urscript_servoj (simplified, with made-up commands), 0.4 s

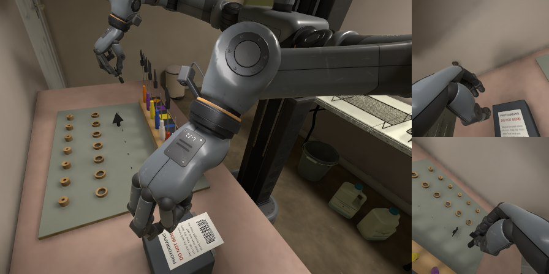R joints 79 71 -66 98 -99 74 -138, 568 -154 1027, -19 -1 -98, 98 7 -19, 0, tips 17 39 122, 24 52 125, 6 51 123, -13 41 57. L joints 50 104 -52 117 69 -60 63, 571 434 1046, 0 0 -100, -92 -40 0, 34, tips 17 -22 123, 26 -73 125, 6 -72 124, -13 -40 66. Torso joints 630. Base. Camera 621 606 1315, -40 -69 -60, -90 43 10
right: servoj([1.3731, 1.2453, -1.1504, 1.7136, -1.7234, 1.2892, -2.4067])
right: rq_move(255)
right: set_thumb([0.017, 0.039, 0.122])
right: set_index([0.024, 0.052, 0.125])
right: set_middle([0.006, 0.051, 0.123])
right: set_ring([-0.013, 0.041, 0.057])
left: servoj([0.8735, 1.8140, -0.9080, 2.0417, 1.2084, -1.0544, 1.1034])
left: rq_move(164)
left: set_thumb([0.017, -0.022, 0.123])
left: set_index([0.026, -0.073, 0.125])
left: set_middle([0.006, -0.072, 0.124])
left: set_ring([-0.013, -0.040, 0.066])
set_torso([0.630])
set_base([0.000, 0.000, 0.0000])

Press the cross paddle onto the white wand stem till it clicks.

right: servoj([1.5594, 1.1814, -1.1383, 1.9187, -1.8723, 1.3983, -2.0134])
right: set_thumb([0.022, 0.072, 0.103])
right: set_index([0.022, 0.031, 0.113])
right: set_middle([0.006, 0.036, 0.113])
left: servoj([0.8744, 1.8126, -0.9077, 2.0402, 1.2083, -1.0557, 1.1025])
left: set_thumb([0.017, -0.021, 0.123])
left: set_middle([0.006, -0.071, 0.124])
left: set_ring([-0.013, -0.041, 0.066])
set_base([0.000, 0.000, 0.0004])
